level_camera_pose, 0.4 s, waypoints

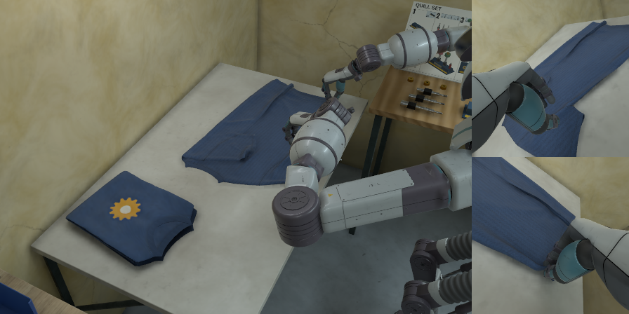R 395 1159 1689, -1 100 0, -86 -1 50, 0, tips 20 47 154, 28 64 155, 6 61 154. L 217 1083 1312, -7 99 9, 67 11 -73, 26, tips 22 -35 153, 30 -81 154, 6 -82 155. Base. Camera 1989, -1 66 75, 100 1 0
R599790672499600500414499550000t500500500i500500500m500500500 L554771578493599509567511427026t500500500i500500500m500500500 B500500500

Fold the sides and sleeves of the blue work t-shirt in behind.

R599790672499600500413499550001t503523492i500485494m500495497 L559778563498600502575503433026
